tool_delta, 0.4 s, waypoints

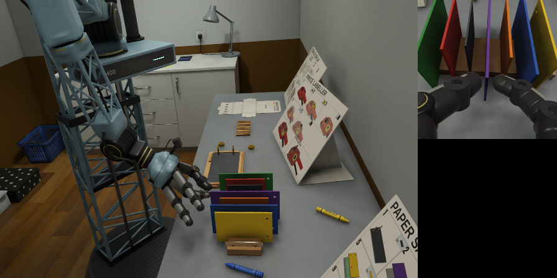R -68 588 859, 81 58 -10, -12 0 -99, 11, tips 0 -19 175, 30 123 159, 0 16 178, -30 123 159. Camera 704, -4 44 90, 100 9 0

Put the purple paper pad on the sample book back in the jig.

R500500518500500500501t500500500i500502498m500500500r500502498
